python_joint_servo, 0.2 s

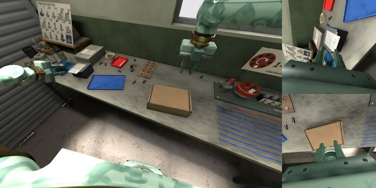R joints 124 21 -111 82 144 -99 88, 541 -110 239, 1 0 -100, -4 -100 0, 30. L joints 113 91 -128 82 164 -14 -158, 536 619 133, 88 -5 -47, -47 2 -88, 30. Torso joints 299. Base. Camera 155 16 508, 61 13 -78, 22 -98 0
right.servo_j([2.158, 0.370, -1.944, 1.435, 2.520, -1.721, 1.530])
right.gripper.move(0.030)
left.servo_j([1.979, 1.588, -2.242, 1.425, 2.858, -0.249, -2.766])
left.gripper.move(0.030)
torso.move(0.299)
base.move(0.000, 0.000, 0.000)

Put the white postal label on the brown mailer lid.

right.servo_j([2.158, 0.371, -1.944, 1.436, 2.519, -1.720, 1.530])
left.servo_j([1.961, 1.599, -2.239, 1.478, 2.805, -0.129, -2.754])
